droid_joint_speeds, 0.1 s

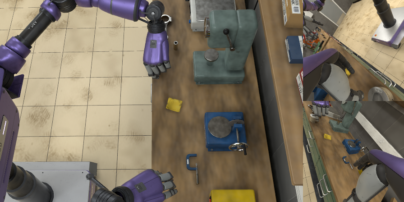R joints 97 41 -68 107 79 -80 30, 763 -169 242, 1 0 -100, 82 57 0, 168, tips 26 -19 216, 37 183 218, 7 183 219, -22 184 213, -49 181 180. L joints 118 54 -117 73 -44 77 80, 822 539 120, 25 6 -97, 25 96 12, 51, tips 26 -29 218, 26 -135 219, 10 -76 130, -17 -71 116, -37 -69 104. Torso joints 389. Camera 849 -521 1728, -4 47 -88, 100 1 -4

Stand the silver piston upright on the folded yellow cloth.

[0.00, -0.01, 0.00, 0.01, -0.01, 0.00, 0.01, 0.00, 0.000, 0.000, 0.000, 0.000, 0.000, 0.000, 0.000, 0.000, 0.000, 0.000, 0.000, 0.000, 0.000, 0.000, 0.000, 0.10, 0.10, -0.21, -0.09, 0.15, -0.17, 0.40, 0.70, 0.000, 0.000, 0.000, 0.000, 0.000, 0.000, 0.000, 0.000, 0.000, 0.000, 0.000, 0.000, 0.000, 0.000, 0.000, 0.004]
